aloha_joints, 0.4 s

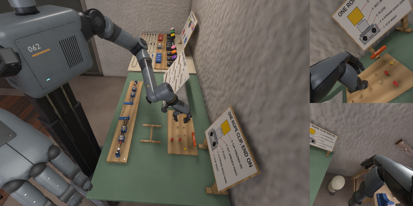R joints 26 50 8 138 55 -115 40, 477 -283 532, 0 0 -100, 100 0 0, 96, tips 17 -13 122, 29 106 123, 6 107 125, -18 107 121. L joints 19 55 -54 104 9 -67 86, 543 274 139, -1 4 -100, -91 -41 0, 30, tips 17 -23 124, 26 -70 124, 6 -70 125, -13 -40 67. Torso joints 864. Base. Camera 671 -299 794, -34 65 -68, 88 47 2
[0.331, 0.959, -0.946, 1.819, 0.156, -1.171, 1.501, 0.32, 0.017, -0.023, 0.124, 0.026, -0.070, 0.124, 0.006, -0.070, 0.125, -0.013, -0.040, 0.067, 0.459, 0.880, 0.131, 2.405, 0.952, -2.007, 0.696, 1.00, 0.017, -0.013, 0.122, 0.029, 0.106, 0.123, 0.006, 0.107, 0.125, -0.018, 0.107, 0.121, 0.864, 0.000, 0.000, 0.000]

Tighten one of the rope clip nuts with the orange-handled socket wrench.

[0.528, 0.777, -0.975, 1.562, 0.229, -1.149, 1.444, 0.32, 0.016, -0.023, 0.124, 0.025, -0.070, 0.124, 0.006, -0.071, 0.125, -0.013, -0.040, 0.068, 0.462, 0.881, 0.133, 2.405, 0.955, -2.010, 0.698, 1.00, 0.017, -0.013, 0.122, 0.029, 0.106, 0.124, 0.006, 0.107, 0.125, -0.018, 0.107, 0.121, 0.864, 0.000, 0.000, 0.000]
